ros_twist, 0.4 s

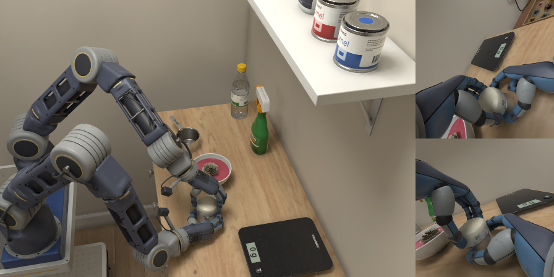R 705 -215 24, 34 88 -32, 93 -36 0, 55, tips 13 7 105, 20 76 106, 5 75 105, -8 36 47. L 709 -207 58, 0 0 -100, -96 29 0, 55, tips 13 -7 105, 17 -74 105, 3 -74 105, -10 -69 102. Camera 566 -959 985, 14 73 -66, 98 -19 0

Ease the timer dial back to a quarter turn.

right_twist: {linear: {x: 0.000, y: 0.000, z: 0.000}, angular: {x: 0.00, y: 0.00, z: 0.00}}
right_gripper: {position: 0.039}
right_thumb: {thumb_x: 0.002, thumb_y: 0.025, thumb_z: -0.012}
right_index: {index_x: -0.001, index_y: -0.016, index_z: -0.004}
right_middle: {middle_x: 0.002, middle_y: -0.014, middle_z: -0.005}
right_ring: {ring_x: 0.000, ring_y: 0.000, ring_z: 0.000}
left_twist: {linear: {x: -0.001, y: -0.001, z: -0.002}, angular: {x: 0.01, y: 0.00, z: -1.34}}
left_gripper: {position: 0.041}
left_thumb: {thumb_x: -0.005, thumb_y: 0.044, thumb_z: 0.015}
left_index: {index_x: 0.001, index_y: -0.027, index_z: 0.005}
left_middle: {middle_x: 0.000, middle_y: -0.016, middle_z: 0.005}
left_ring: {ring_x: 0.000, ring_y: 0.003, ring_z: 0.000}
